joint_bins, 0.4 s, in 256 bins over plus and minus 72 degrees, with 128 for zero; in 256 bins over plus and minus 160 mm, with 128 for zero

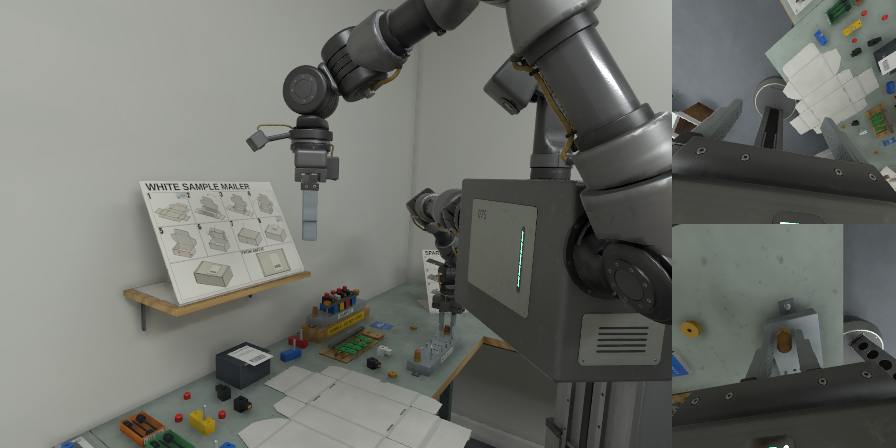R joints -38 93 -91 81 39 8 47, -75 -727 54, 0 0 -100, -76 65 0, 29. L joints 155 -6 -135 96 -26 59 -159, 457 9 522, 0 0 -100, 0 -100 0, 110. Torso joints 838. Camera 467 640 605, -8 -99 -12, -100 8 3

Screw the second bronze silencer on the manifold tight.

126 128 130 128 129 127 44 68 128 128 128 128 128 128 128 255 128
